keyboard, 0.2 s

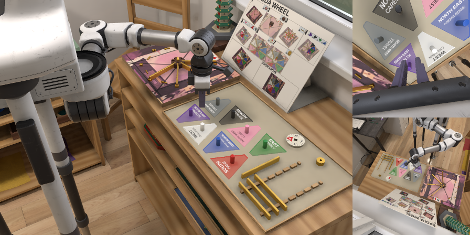R 50 854 1079, 0 100 1, -3 1 -100, 19. Base. Camera 939, -3 65 76, 100 4 0

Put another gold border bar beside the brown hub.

> d27 s50 e11
